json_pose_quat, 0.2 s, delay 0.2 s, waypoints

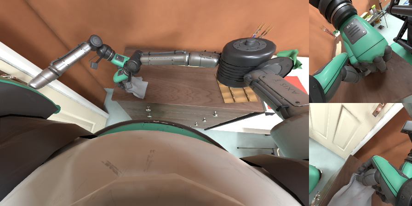R 349 221 210, 1 -5 -100, -3 100 -5, 0, tips 14 37 125, 21 52 126, 3 52 126, -13 48 121, -28 49 109. L 432 223 210, -1 -5 -100, -3 100 -5, 0, tips 16 -38 125, 21 -52 126, 4 -53 125, -13 -47 122, -28 -49 109. Base. Head 9 66. Camera 72 9 720, 38 6 -92, 15 -99 0
{"right": {"position": [0.349, 0.221, 0.210], "rotation": [0.003, -0.017, 1.000, -0.024], "gripper": 0.000, "thumb": [0.014, 0.037, 0.125], "index": [0.021, 0.052, 0.126], "middle": [0.003, 0.052, 0.126], "ring": [-0.013, 0.048, 0.121], "little": [-0.028, 0.049, 0.109]}, "left": {"position": [0.432, 0.223, 0.210], "rotation": [0.004, 0.015, -1.000, 0.026], "gripper": 0.000, "thumb": [0.016, -0.038, 0.125], "index": [0.021, -0.052, 0.126], "middle": [0.004, -0.053, 0.125], "ring": [-0.013, -0.047, 0.122], "little": [-0.028, -0.049, 0.109]}, "base": [0.000, 0.000, 0.000], "head": [0.150, 1.148]}

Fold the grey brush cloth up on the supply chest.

{"right": {"position": [0.349, 0.241, 0.192], "rotation": [-0.001, -0.022, 1.000, -0.001], "thumb": [0.016, 0.051, 0.121], "index": [0.021, 0.045, 0.123], "middle": [0.004, 0.047, 0.124], "ring": [-0.013, 0.047, 0.121]}, "left": {"position": [0.432, 0.243, 0.192], "rotation": [0.003, 0.015, -0.999, 0.030], "thumb": [0.017, -0.049, 0.121], "index": [0.020, -0.044, 0.123], "middle": [0.004, -0.051, 0.124], "ring": [-0.013, -0.048, 0.122], "little": [-0.027, -0.049, 0.109]}, "base": [0.000, -0.001, 0.000], "head": [0.147, 1.147]}
